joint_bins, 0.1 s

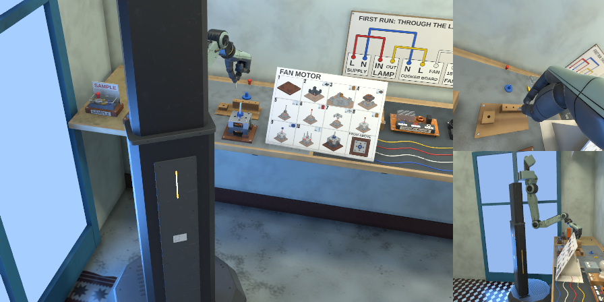R joints 48 1 113 -8 -74 11, 418 -381 166, 3 -6 -100, 52 -85 7, 0, tips 19 45 148, 22 65 149, 8 54 77, -13 50 68. Torso joints 777. Base. Camera -1432 219 1183, 78 -24 -58, -28 -96 1

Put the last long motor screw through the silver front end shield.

127 125 136 121 121 140 1 128 128 128 128 128 128 128 128 128 128 128 128 128 128 128 128
